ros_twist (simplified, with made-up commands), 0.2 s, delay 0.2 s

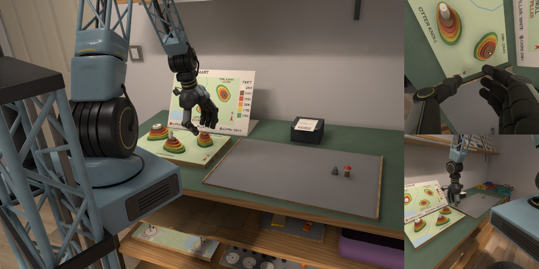R 565 248 145, 20 1 -98, 98 0 20, 39, tips 0 -32 176, 30 30 178, 0 30 178, -30 30 178. Base. Camera -219 -661 661, 59 69 -42, 73 -68 -9

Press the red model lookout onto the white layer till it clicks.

twist: {linear: {x: 0.112, y: -0.265, z: 0.000}, angular: {x: 0.02, y: 0.08, z: -0.06}}
gripper: {position: 0.039}
thumb: {thumb_x: 0.000, thumb_y: 0.000, thumb_z: 0.000}
index: {index_x: 0.000, index_y: 0.000, index_z: 0.000}
middle: {middle_x: 0.000, middle_y: 0.000, middle_z: 0.000}
ring: {ring_x: 0.000, ring_y: 0.000, ring_z: 0.000}
cmd_vel: {linear: {x: 0.000, y: 0.000}, angular: {z: 0.00}}
